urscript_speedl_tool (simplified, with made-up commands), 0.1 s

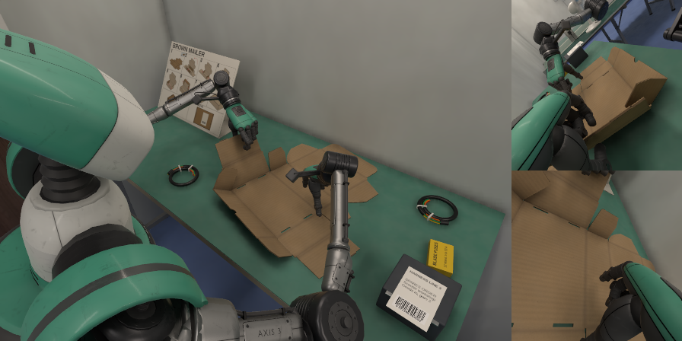R 131 625 635, 1 100 -1, -19 1 98, 72, tips 15 -13 123, 15 106 124, 6 44 74, -10 40 66, -21 39 60. L -67 573 817, 8 98 -15, -53 17 83, 16, tips 17 -25 106, 17 -67 107, 7 -44 72, -10 -42 62, -21 -39 57. Base. Camera 668, -3 63 77, 100 5 0

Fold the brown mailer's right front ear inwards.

right: speedl(in_tool([0.022, -0.046, -0.043, -0.13, -0.01, 0.09]), a=5)
right: rq_move(83)
right: set_thumb([0.000, 0.040, 0.009])
right: set_index([0.001, -0.071, 0.008])
right: set_middle([0.000, 0.000, 0.000])
right: set_ring([0.000, 0.000, 0.000])
right: set_little([0.000, 0.000, 0.000])
left: speedl(in_tool([0.001, -0.004, -0.063, 0.00, 0.00, 0.00]), a=5)
left: rq_move(216)
left: set_thumb([0.000, 0.000, 0.000])
left: set_index([0.000, 0.000, 0.000])
left: set_middle([0.000, 0.000, 0.000])
left: set_ring([0.000, 0.000, 0.000])
left: set_little([0.000, 0.000, 0.000])
set_base([0.000, 0.000, 0.00])
